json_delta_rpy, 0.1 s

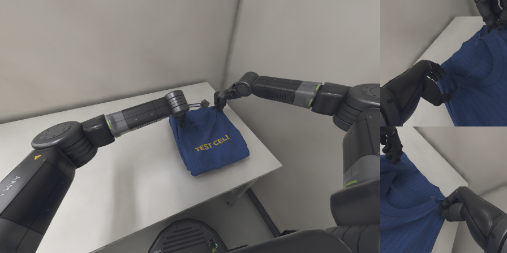R 599 -279 895, 0 0 -100, 95 31 0, 0, tips 14 41 125, 22 52 126, 3 49 126, -12 47 121, -28 49 109. L 561 -76 888, 2 0 -100, -100 9 -2, 48, tips 13 -14 124, 23 -79 127, 4 -75 125, -12 -76 122, -28 -79 110. Base. Head -12 45. Camera 99 -19 1364, 65 -14 -75, -21 -98 1

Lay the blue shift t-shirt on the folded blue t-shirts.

{"left": {"position": {"x": -3.7, "y": -0.4, "z": -0.6}, "rotation": {"roll": -0.1, "pitch": -0.4, "yaw": 0.8}, "grip": 0.53, "thumb": {"thumb_x": 1.0, "thumb_y": -0.9, "thumb_z": 0.7}}}
